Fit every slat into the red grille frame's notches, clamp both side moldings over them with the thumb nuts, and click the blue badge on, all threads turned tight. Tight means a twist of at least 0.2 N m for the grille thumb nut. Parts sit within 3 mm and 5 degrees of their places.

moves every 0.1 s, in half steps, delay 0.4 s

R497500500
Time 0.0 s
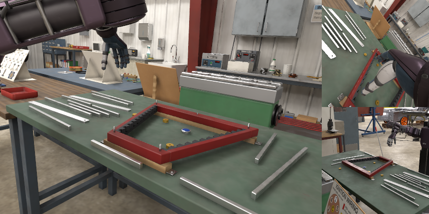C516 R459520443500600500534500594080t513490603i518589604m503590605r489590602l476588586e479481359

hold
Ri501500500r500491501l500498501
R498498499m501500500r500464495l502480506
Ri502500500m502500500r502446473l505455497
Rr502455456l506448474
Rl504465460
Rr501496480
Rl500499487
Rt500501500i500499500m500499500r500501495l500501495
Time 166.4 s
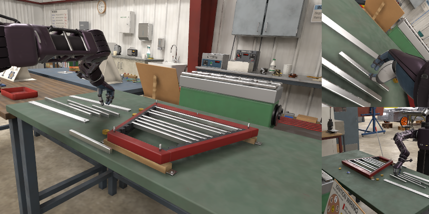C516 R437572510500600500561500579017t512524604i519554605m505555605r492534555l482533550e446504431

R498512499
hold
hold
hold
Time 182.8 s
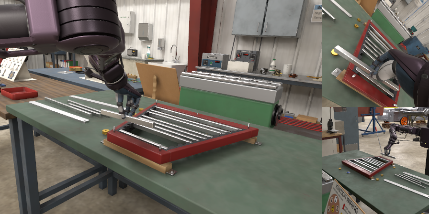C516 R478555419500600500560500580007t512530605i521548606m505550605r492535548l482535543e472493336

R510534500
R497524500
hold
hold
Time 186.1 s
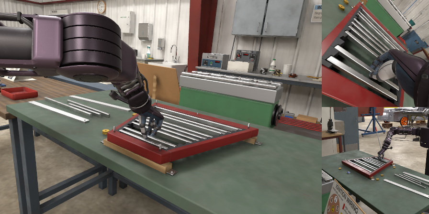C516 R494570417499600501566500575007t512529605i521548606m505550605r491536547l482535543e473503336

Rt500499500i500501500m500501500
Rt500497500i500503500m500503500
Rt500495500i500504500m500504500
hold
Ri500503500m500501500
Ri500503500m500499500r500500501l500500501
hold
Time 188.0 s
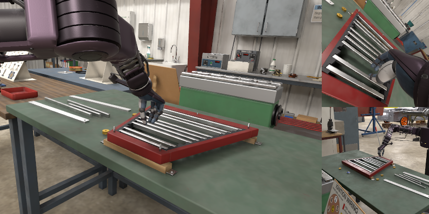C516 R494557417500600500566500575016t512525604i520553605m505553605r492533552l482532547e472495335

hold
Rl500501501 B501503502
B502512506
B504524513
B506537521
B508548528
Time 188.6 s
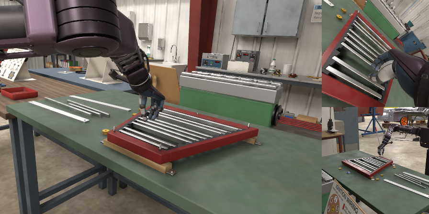C516 R494555417500600500566500575015t512525605i520553605m505553605r492534555l482532549e472493334

B509557532
B509562535
B510565537
B510565538
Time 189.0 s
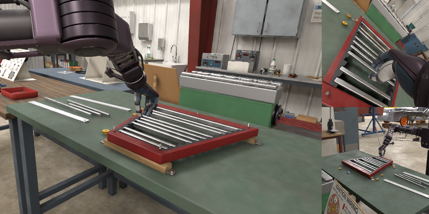C516 R487555429500600500563500577015t512525605i520553605m505553605r492534555l482533550e468493347

B509562536
B508557532
B508549527
R500498497 B507538522
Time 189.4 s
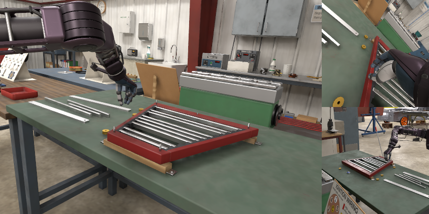C516 R464555465500600500555500583015t512525605i520553605m505553605r492534555l482533550e454493380

B504526516
B502513508
hold
hold
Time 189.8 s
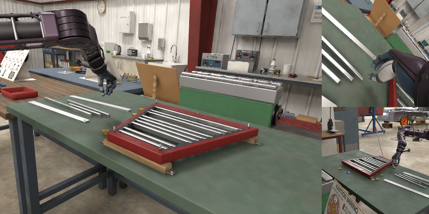C516 R439555495500600500547500588015t512525605i520553605m505553605r492534555l482533550e438493409

hold
hold
hold
hold
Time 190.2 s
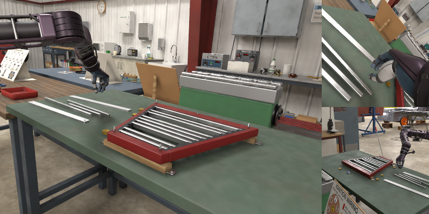C516 R431555504500600500544500590015t512525605i520553605m505553605r492534555l482533550e432493418

hold
R482498502500504500500
R461498507500508500500
R435500513500514500500
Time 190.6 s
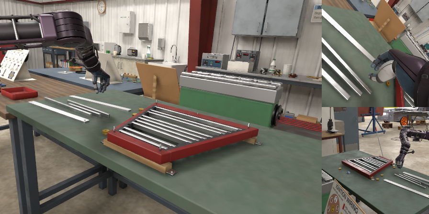C516 R432555504500600500544500590015t512525605i520553605m505553605r492534555l482533550e432493418

R418504516500520500500
R421518516500518500500
R436534511501514498500e477514543
R462550505500508500500e485520529
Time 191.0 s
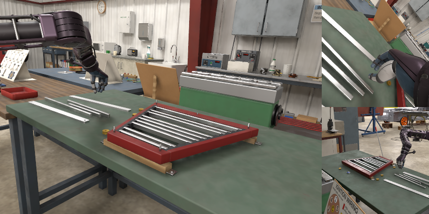C516 R429555504500600500547500588015t512525605i520553605m505553605r492534555l482533550e432493420

R483558503500504500500
R494554501
R498542499
R497524498
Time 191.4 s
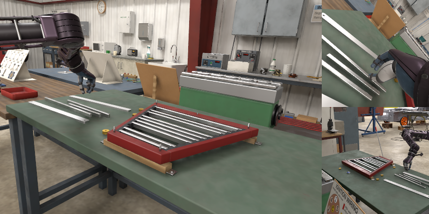C516 R414559507500600500557500582015t512525605i520553605m505553605r492534555l482533550e427494428

hold
hold
R497498500
hold
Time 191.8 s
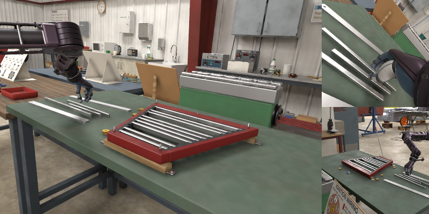C516 R413569508500600500559500581015t512525605i520553605m505553605r492534555l482533550e426500431

R497504500
R497512500
R497522500
R497528500
R497530498
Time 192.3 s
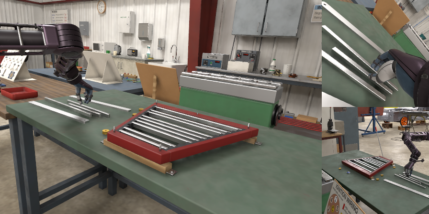C516 R412571508500600500558500581015t512525605i520553605m505553605r492534555l482533550e426501431

R498524499
R498516499
R497506500
hold
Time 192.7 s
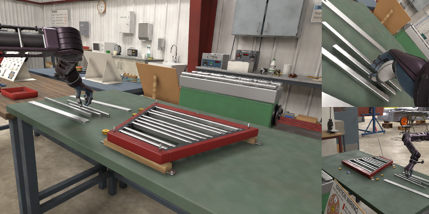C516 R412575508500600500558500581015t512525605i520553605m505553605r492534555l482533550e426504432

Rm500502501
hold
Rt500506500i500495500m500498502
Rm500497501
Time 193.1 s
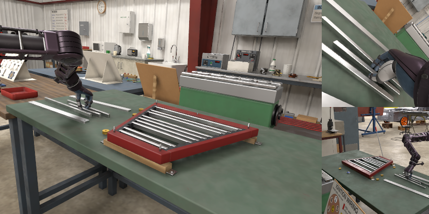C516 R412578508500600500558500581014t512525605i520553605m505552604r492534555l482533550e425506432

Rt500506500i500495500m500497501
Rt500503499m500499500
Rt501508497m500497498
Rt501514495i499495498m500494497r500500498l500500498
Rt502518494i498493497m500493497l501500498
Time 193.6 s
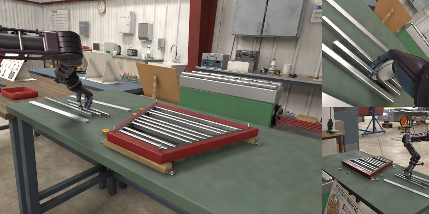C516 R412578508500600500559499581009t512528605i520550606m505550606r492534555l482533550e425506432

Rt502516494i498492497r500500497
R496496499m499493497l501501498
R496482499i499492497r500500498
R498462499m499492497r500500498l500500498e501472498
R500432497e503450492
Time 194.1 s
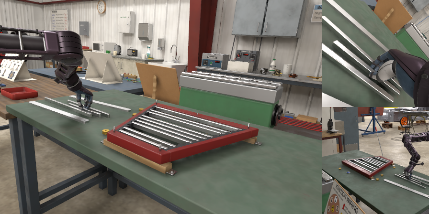C516 R412578508500600500559499581007t513529605i520550606m506550605r492534554l482533548e425506432

R505410493t501515495r500500498l500500498e507442483
R523408474e519444459
R548424453r500500498l500500498e530452436
R569452433
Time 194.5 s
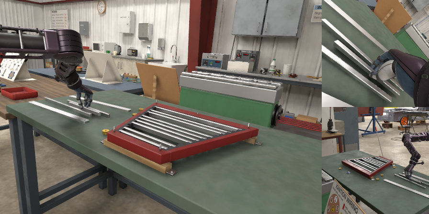C516 R412575508500600500559500581007t513530604i520550605m505550605r492534551l483534546e426504432

R577478424497500500500
R582494421497502500500r500501499l500501499
R581496422e527502409
R582496421e521502407
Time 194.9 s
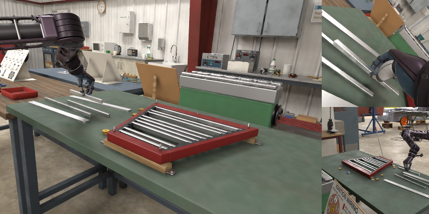C516 R417558503500600500558500581007t512529605i520549605m505549605r492533549l482534545e429493424

R580498420e516506404
R580498420r499501499l500501500e510510412
R583498419e505510413
R583498419
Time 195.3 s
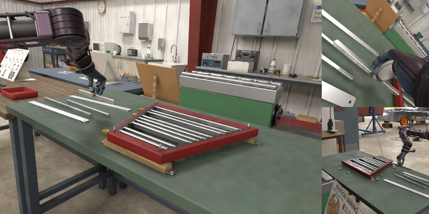C516 R434555487500600499559501581007t512529605i520549605m505549605r492534548l482534543e437492405

R580498420
R579498421500502500500
R581496422
R582496421
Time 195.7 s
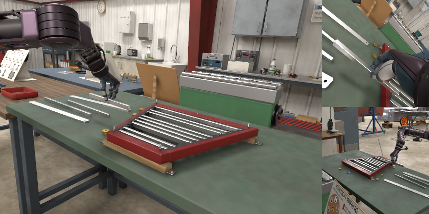C516 R452555471500600500559501581007t512529605i520549605m505549605r491535547l482535543e439494386

R583498419e491510457
R583498419e493508468
R582498421500502497500e494508477
R578500423
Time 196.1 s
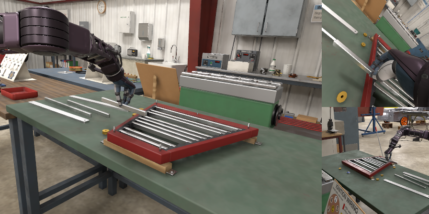C516 R469555454499600500560501580007t512529605i520549605m505549605r491535547l482535543e438498372

R573502427
R562512439
R546522454
R524532476
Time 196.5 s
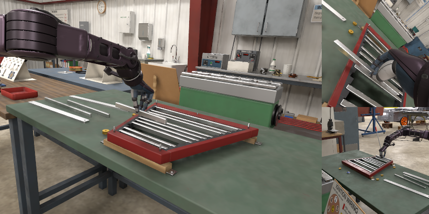C516 R487555438499600500560500580007t512529605i520549605m505549605r491535547l482535543e436500364

R506534492
R497522500
hold
hold
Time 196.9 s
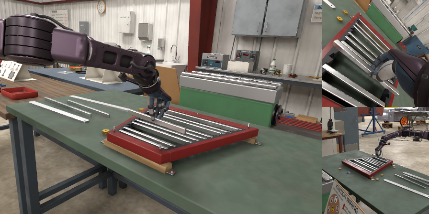C516 R500558425500600500560500580007t512529605i520549605m505549605r491535547l482535543e436502364

hold
hold
hold
hold
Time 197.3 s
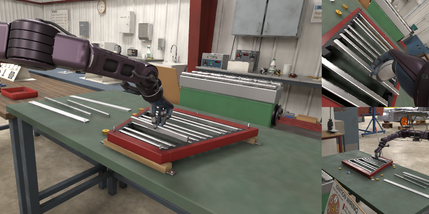C516 R501563424500600500560500580007t512529605i520549605m505549605r491535547l482535543e437504365

hold
R496502499498500499500
R494508498497498498500
R492512497
R492512497
R493508495
R492502494
R490498493
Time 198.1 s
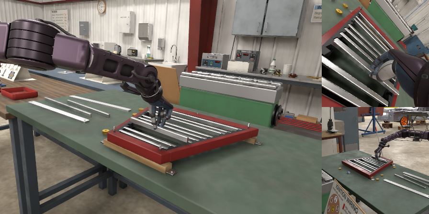C516 R501564424501600499560501580007t512529605i520549605m505549605r491535547l482535543e437504365

R490498493
R490498498
R487498501
R487498505
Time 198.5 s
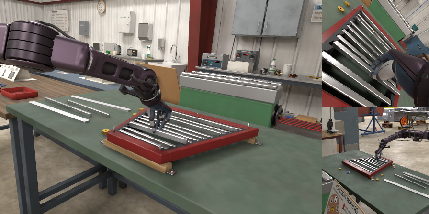C516 R500566423501600498560501580007t512529605i520549605m505549605r491535547l482535543e436505364

R487500505
R493502507
R498504506
R500504507
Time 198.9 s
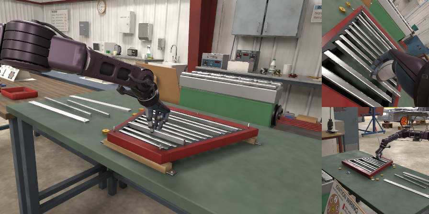C516 R499566422501600498560501580007t513529605i520549605m505549605r491535547l482535543e436505362

R500504507
R500504507
R499504504
R499508502
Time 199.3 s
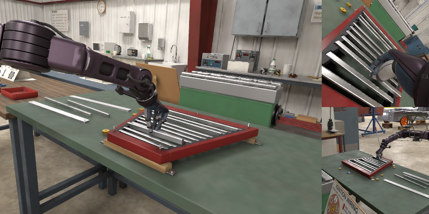C516 R498567423501600498560501580007t512529605i520549605m505549605r491535547l482535543e436505362

R497508498
R495504497
hold
hold
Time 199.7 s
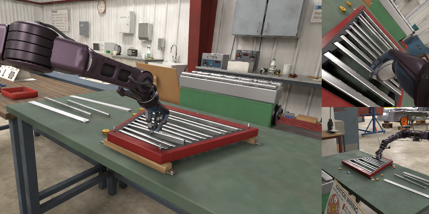C516 R498568424501600498560501580007t512529605i520549605m505549605r491535547l482535543e436505364

R497498500t501512496i499495498m500494497r500501500
Rt500504499i500498499m500498499
Rt500499500i500501500m500501500r500499500
Rt500497500i500503500m500503500r500499500
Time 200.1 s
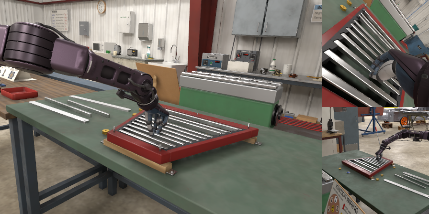C516 R498570423501600498560501580007t512529605i520549605m505549605r491535547l482535543e436506364

Rt500497500i500504500m500504500
Ri500503500
Ri500501500
hold
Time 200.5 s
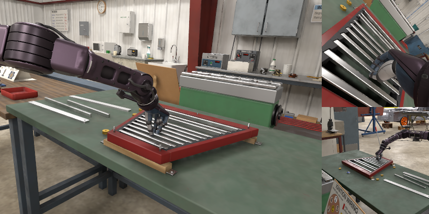C516 R498570423501600498560501580009t512528605i520550605m505550606r491536547l482535543e436506364

hold
R497498500
R497492500
R497478500m499502500
R496460502502500501500m500501500r500500502l500499502
R485440511m500499500r500499503l500499503e494480488
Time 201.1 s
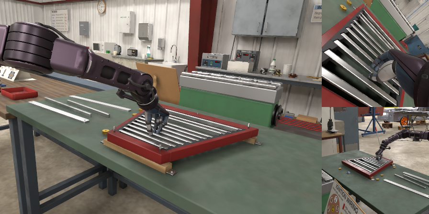C516 R498570423501600498560501580015t512525605i520553605m505553605r491535547l482535543e436506364

R467428526502500501500l501498504
R441444546502500501500m500499500r500499505l500500503
R420468566l501499504
R407488577l501499502
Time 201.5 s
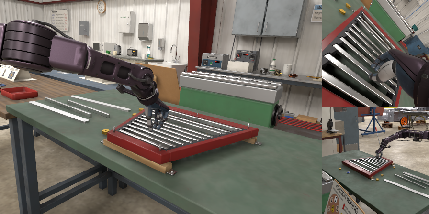C516 R498564424501600499560500580016t512525605i520553605m505554605r491535548l481535544e436505363

R406496578r500500502l501499502
R405500580e508486527
R406500578l500500501e510478538
R407498577
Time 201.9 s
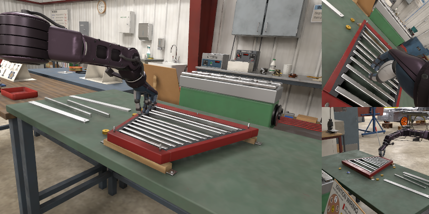C516 R486554434500600500560500580015t512525605i520553605m505553605r491533553l482533548e435501360

R406498578
R406500578
R407500577
R407500577e506482579
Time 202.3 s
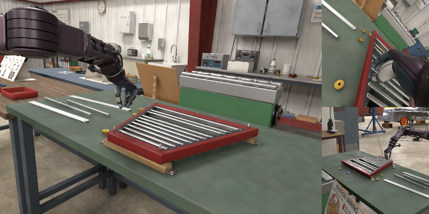C516 R467554450500600500560500580015t512525605i520553605m505553605r491533555l482533550e436499366

R407498577e501482586
R407498577e495480591
R405500577
R407498577
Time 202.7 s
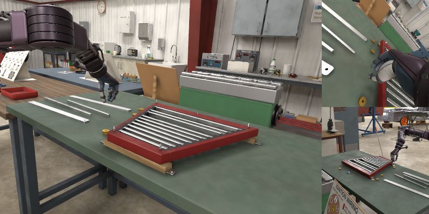C516 R448555466500600500560500580015t512525605i520553605m505553605r491533555l482533550e439495379

R407498577
R407498577e466490601
R406500576e458494602
R407498577e452496596
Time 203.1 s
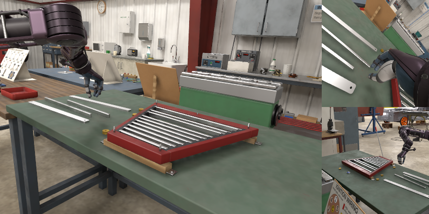C516 R429555482500600500560500580015t512525605i520553605m505553605r491533555l482533550e438492399

R409500575e445500593
R407502574
R411506572
R426516561
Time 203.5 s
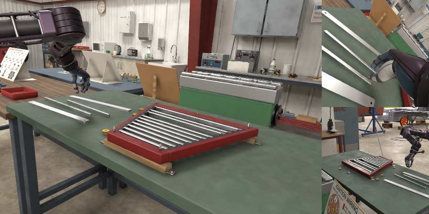C516 R411554498500600499560501580015t512525605i520553605m505553605r491533555l482533550e431490420

R444530546
R464546526e469530534
R483556510e486534517
R493556503e493534510
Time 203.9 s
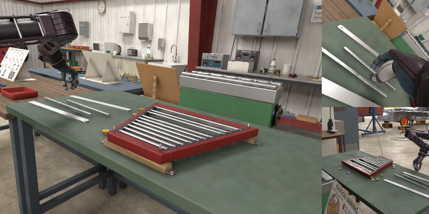C516 R393556513500600499560501580015t512525605i520553605m505553605r491533555l482533550e418492439

R498546499e495526507
R498526499e499514502
hold
hold
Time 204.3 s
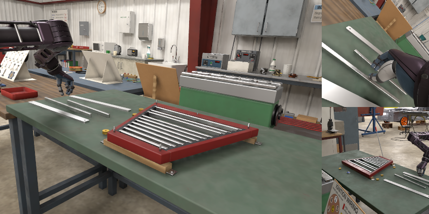C516 R386565518500600499560501580015t512525605i520553605m505553605r491533555l482533550e411498447

hold
hold
hold
hold
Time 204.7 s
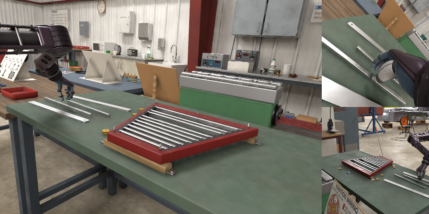C516 R386570518500600500560500580015t512525605i520553605m505553605r491533555l482533550e410502448

hold
R498508499t501497500i500504500m500504500
R498518499
R498524499i500503500m500503500
R498524499
R496528499
R497526500
R497518500
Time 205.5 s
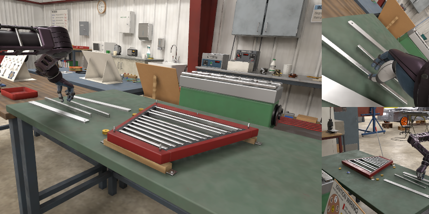C516 R387573518500600500560500580021t513523605i520556605m505556605r491533555l482533550e410503448

hold
hold
hold
R498498499t500507500i500496500m500495500
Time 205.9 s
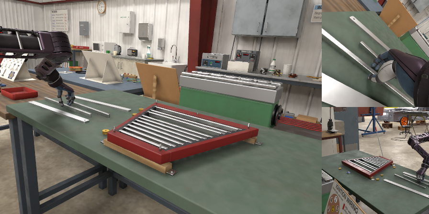C516 R387578518500600500560500580021t513522605i520557605m505557605r491533555l482533550e410507448

hold
Rt500507500i500495500m500495500
Rt500506499i500495500m500494500
Rt500506500i500495500
Rt500502499i500498500m500499499
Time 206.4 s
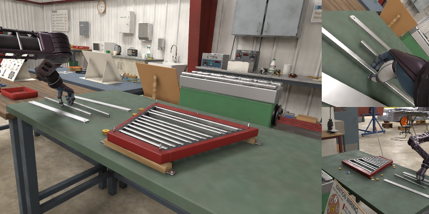C516 R386579518500600500560500580017t513525605i520555605m505555606r491533555l482533550e410508448

Rt500508498i499498499m500497498
Rt501513495i499495498m500494497r500501498l500500498
Rt501517493i499493497m500492496r500500497l501500498
hold
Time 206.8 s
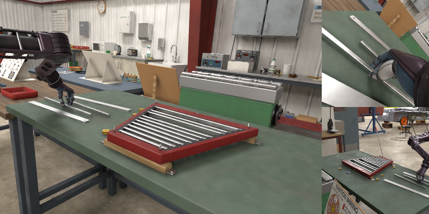C516 R387578518500600500560500580009t513529606i520551606m505551606r491533555l482533550e410507448

R498498499i499492497m499491496r500500498l501501498
R498496499r500500498
R498488499m499492497r500500498l500500498
R498474499
R497456500r500500498l500500498e503466495
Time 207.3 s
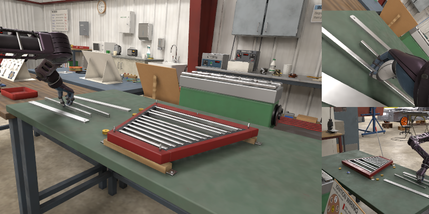C516 R387579518500600500560500580007t513531604i520551605m506551605r492533552l483533548e410508448

R497434500e503452495
R496420499
R498414499r500501498l500501498
R497430498500498500500
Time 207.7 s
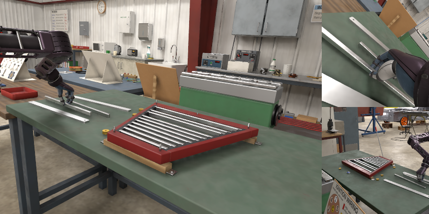C516 R387576518500600500560500580007t513531604i520551605m505551605r492533550l482533546e410506448

R500444500
R498468499
R498486499
Rt502516495r500501499l500501500
